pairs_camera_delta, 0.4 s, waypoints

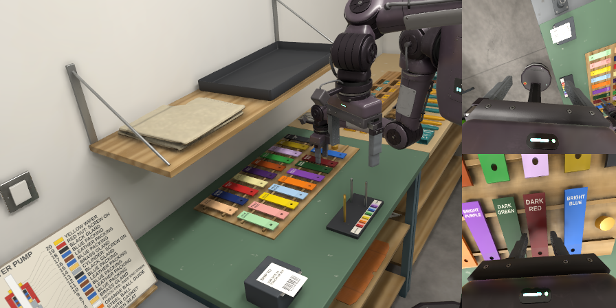R 372 13 1737, 10 86 50, 63 -44 64, 46. L 257 -10 891, 13 87 47, -45 -37 82, 110. Base. Camera 909, -13 -87 -47

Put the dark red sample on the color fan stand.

R: position x=+2 y=+7 z=+3 rotation rx=-2.1 ry=+0.9 rz=-1.2 | L: position x=+0 y=+0 z=+0 rotation rx=+0.0 ry=+0.0 rz=+0.0 | base forward=+0 left=+0 turn_left=+0.0
